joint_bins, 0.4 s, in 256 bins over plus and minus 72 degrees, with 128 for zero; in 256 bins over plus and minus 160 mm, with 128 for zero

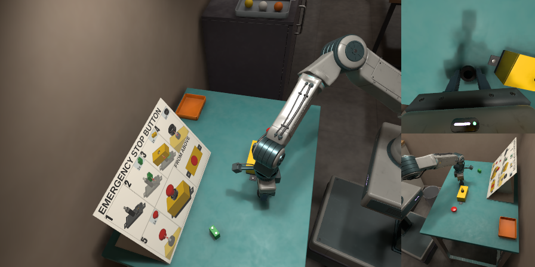R joints -3 54 62 94 -53 64 -130, 473 362 17, 2 0 -100, 49 -87 1, 37. Torso joints 430. Base. Camera 348 817 893, 38 -52 -77, -87 -48 -11

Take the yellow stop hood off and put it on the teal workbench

128 128 128 128 128 128 128 129 128 128 128 128
